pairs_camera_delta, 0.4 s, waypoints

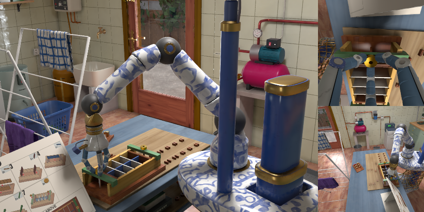R -219 232 1401, 4 94 33, -39 -29 88, 20, tips 0 -18 146, 15 9 146, -16 9 146. Base. Camera 785, -2 -94 -33

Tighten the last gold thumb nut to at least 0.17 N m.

position x=+1 y=-1 z=+0 rotation rx=+0.7 ry=+11.6 rz=+4.3 grip=-15 thumb thumb_x=+0 thumb_y=+13 thumb_z=-6 index index_x=-18 index_y=-8 index_z=-10 middle middle_x=+17 middle_y=-11 middle_z=-11
